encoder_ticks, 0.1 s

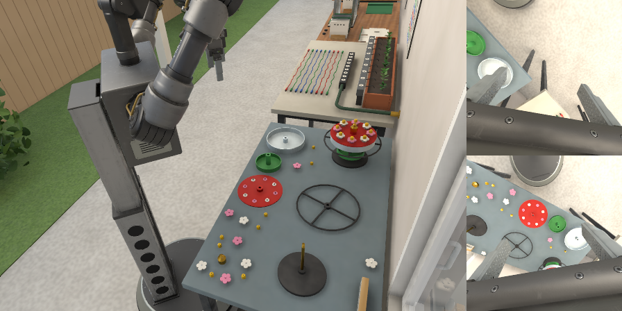R joints 143 4 -91 115 -64 47 -147, 318 7 1335, 0 0 -100, 0 100 0, 110. L joints 145 52 -134 117 -78 28 146, 431 408 1228, 0 0 -100, 0 100 0, 110. Torso joints 856. Base. Camera 96 -1045 1805, 18 76 -62, 95 -30 -10
3670,2088,1017,3357,1321,2587,374,110,3697,2642,518,3385,1157,2369,3704,110,856,0,0,2048

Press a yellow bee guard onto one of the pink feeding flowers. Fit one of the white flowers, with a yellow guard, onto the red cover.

3672,2089,1023,3363,1322,2588,382,110,3702,2646,519,3394,1155,2369,3709,110,856,48,-2,2002
